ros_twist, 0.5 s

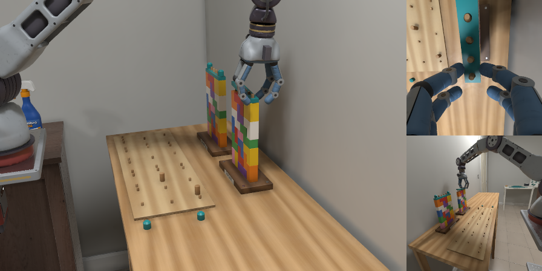R 899 -236 1091, -6 9 -99, 100 -3 -7, 18, tips 19 -20 149, 18 14 147, -18 26 146, -18 -26 147. Camera 498 -1220 1386, 24 91 -35, 96 -27 -4

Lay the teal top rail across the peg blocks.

twist: {linear: {x: 0.000, y: 0.000, z: -0.001}, angular: {x: 0.00, y: 0.00, z: 0.00}}
gripper: {position: 0.041}
thumb: {thumb_x: 0.000, thumb_y: -0.049, thumb_z: 0.001}
index: {index_x: 0.000, index_y: 0.045, index_z: 0.007}
middle: {middle_x: 0.000, middle_y: 0.000, middle_z: 0.000}
ring: {ring_x: 0.000, ring_y: 0.000, ring_z: 0.000}
